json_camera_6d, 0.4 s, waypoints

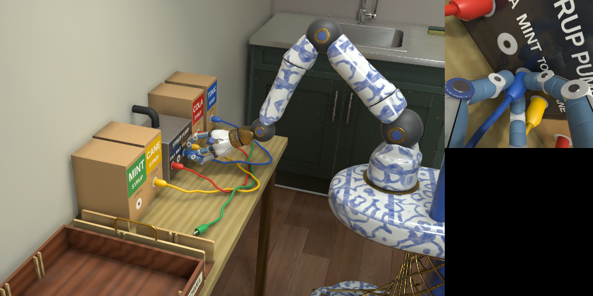R -99 14 1627, -88 27 38, 0 -82 57, 15, tips 0 -15 146, 10 8 145, -17 8 146. Camera 838, 2 -88 -47
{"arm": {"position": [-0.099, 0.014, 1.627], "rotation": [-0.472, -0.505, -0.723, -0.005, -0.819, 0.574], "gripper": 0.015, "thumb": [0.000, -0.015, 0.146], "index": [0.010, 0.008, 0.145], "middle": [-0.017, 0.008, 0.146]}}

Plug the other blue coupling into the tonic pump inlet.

{"arm": {"position": [-0.108, 0.011, 1.629], "rotation": [-0.468, -0.504, -0.726, -0.008, -0.819, 0.574], "gripper": 0.000, "thumb": [0.000, 0.000, 0.139], "index": [-0.005, -0.002, 0.135], "middle": [0.004, -0.002, 0.135]}}
